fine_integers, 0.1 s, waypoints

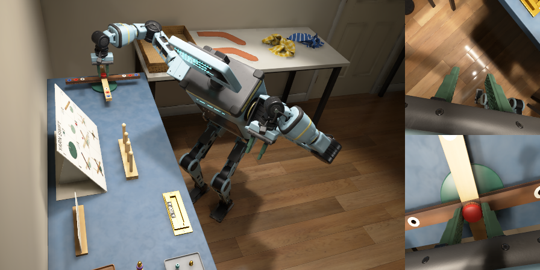R 315 -637 79, 0 0 -100, 81 -58 0, 31. L 385 349 192, 34 0 -94, 0 -100 0, 44. Base. Camera 1388 703 1147, -65 -39 -65, -60 79 12
31473,-63710,7920,-27909,-14364,31,3115,38472,34871,19245,-30895,73,-5467,4397,0,0,0

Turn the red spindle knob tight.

31446,-63617,7829,-31182,-3522,54,2632,38522,34794,19167,-30894,-156,-5510,4397,-58,-38,0
